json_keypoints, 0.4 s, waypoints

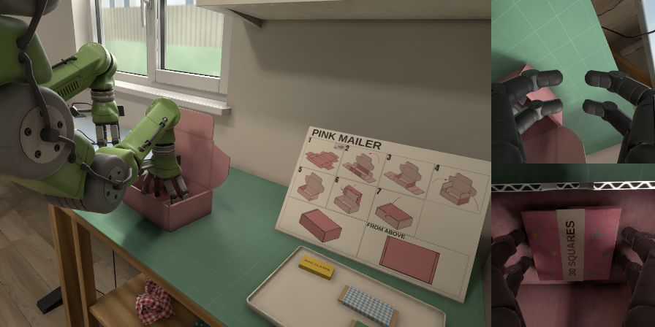R 453 30 18, 3 0 -100, -2 100 -1, 110, tips 19 -63 147, 18 63 147, -18 62 147, -18 -63 147. L 404 228 133, 10 3 -99, 48 87 8, 21, tips 19 19 131, 18 -18 130, -18 -19 130, -18 19 130. Base. Camera 8 -584 417, 75 57 -33, 63 -77 9
{"right": {"points": [449.1, 30.4, 138.0, 454.7, -34.9, 18.4, 451.6, 94.6, 17.7], "thumb": [18.7, -62.7, 146.6], "index": [18.4, 62.9, 146.7], "middle": [-18.4, 62.2, 147.0], "ring": [-18.4, -62.5, 146.9]}, "left": {"points": [392.4, 224.3, 252.3, 414.3, 246.5, 134.6, 394.3, 210.5, 131.3], "thumb": [18.7, 18.9, 130.6], "index": [18.4, -18.4, 130.3], "middle": [-18.4, -18.9, 130.2], "ring": [-18.4, 19.1, 130.5]}, "base": [0.0, 0.0, 0.000]}

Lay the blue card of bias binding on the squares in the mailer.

{"right": {"points": [449.7, 26.1, 193.3, 455.3, -38.8, 73.8, 452.2, 89.8, 73.0], "thumb": [18.7, -63.4, 146.6], "index": [18.4, 62.7, 146.7], "middle": [-18.4, 62.6, 146.9], "ring": [-18.4, -62.8, 146.8]}, "left": {"points": [392.5, 224.2, 252.2, 414.5, 246.7, 134.6, 394.3, 210.5, 131.2], "thumb": [18.9, 18.9, 130.6], "index": [18.4, -18.6, 130.5], "middle": [-18.4, -18.7, 130.3], "ring": [-18.4, 19.2, 130.4]}, "base": [0.0, 0.1, 0.000]}
